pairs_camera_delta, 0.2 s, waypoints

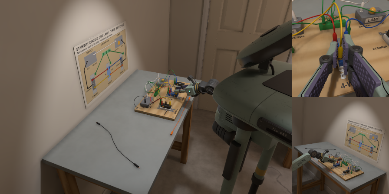R 198 -41 1437, -69 7 72, 63 -44 65, 8. Base. Camera 823, -2 -84 -54

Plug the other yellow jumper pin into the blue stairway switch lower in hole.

position x=+0 y=+11 z=+7 rotation rx=-1.3 ry=+0.7 rz=-0.8 grip=-7 | base forward=+0 left=+0 turn_left=+0.0
